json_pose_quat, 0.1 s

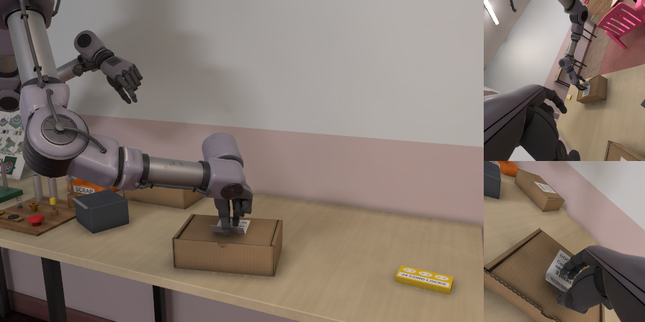R 390 -350 92, -3 -4 -100, 64 76 -5, 33, tips 14 40 124, 24 87 127, 5 88 125, -12 43 56, -28 40 51. L 332 127 335, 45 -18 -88, -5 97 -23, 41, tips 15 -8 118, 24 -84 120, 5 -44 74, -11 -40 66, -27 -38 59. Base. Camera -63 -1239 533, 47 84 -27, 87 -49 -1
{"right": {"position": [0.390, -0.350, 0.092], "rotation": [0.008, -0.343, -0.939, 0.026], "gripper": 0.033, "thumb": [0.014, 0.040, 0.124], "index": [0.024, 0.087, 0.127], "middle": [0.005, 0.088, 0.125], "ring": [-0.012, 0.043, 0.056], "little": [-0.028, 0.040, 0.051]}, "left": {"position": [0.332, 0.127, 0.335], "rotation": [0.225, -0.053, 0.967, -0.107], "gripper": 0.041, "thumb": [0.015, -0.008, 0.118], "index": [0.024, -0.084, 0.120], "middle": [0.005, -0.044, 0.074], "ring": [-0.011, -0.040, 0.066], "little": [-0.027, -0.038, 0.059]}, "base": [0.000, 0.000, 0.000]}

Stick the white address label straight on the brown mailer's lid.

{"right": {"position": [0.390, -0.350, 0.091], "thumb": [0.015, 0.041, 0.124], "index": [0.024, 0.088, 0.127], "ring": [-0.012, 0.042, 0.057], "little": [-0.027, 0.040, 0.051]}, "left": {"gripper": 0.040}}
